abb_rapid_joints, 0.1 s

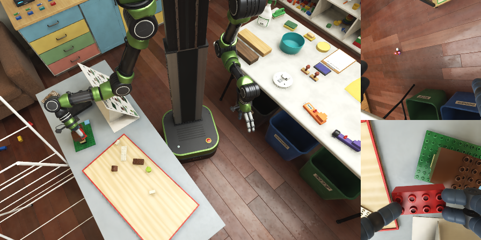R joints 82 21 75 40 -111 76, 220 -693 945, 2 1 -100, -84 -54 -3, 44, tips 0 -30 129, 12 31 131, -12 31 130. L joints 3 -24 126 0 -109 0, 369 235 953, 55 3 -84, -83 -4 -55, 126, tips 0 75 145, 12 -74 147, -12 -73 147. Torso joints 759. Base. Camera 886 -203 2107, -47 7 -88, 20 98 -3
T_ROB_R: MoveAbsJ [81.8,21.4,75.0,40.4,-110.6,75.6], vmax, fine, tool0;
T_ROB_R: g_MoveTo 43.5;
T_ROB_R: Set_thumb [0.0,-29.8,129.1];
T_ROB_R: Set_index [11.5,30.9,131.2];
T_ROB_R: Set_middle [-11.5,30.8,130.4];
T_ROB_L: MoveAbsJ [3.0,-23.9,126.1,0.1,-108.9,0.1], vmax, fine, tool0;
T_ROB_L: g_MoveTo 126.1;
T_ROB_L: Set_thumb [0.0,75.2,145.4];
T_ROB_L: Set_index [11.5,-74.1,146.5];
T_ROB_L: Set_middle [-11.5,-73.5,146.5];
Set_torso [758.9];
Set_base [0.0,0.0,0.0];

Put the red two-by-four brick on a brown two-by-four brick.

T_ROB_R: MoveAbsJ [89.7,24.0,71.4,40.9,-104.1,81.5], vmax, fine, tool0;
T_ROB_R: g_MoveTo 28.5;
T_ROB_R: Set_thumb [0.0,-7.0,115.5];
T_ROB_R: Set_index [11.5,10.6,123.1];
T_ROB_R: Set_middle [-11.5,13.6,123.4];
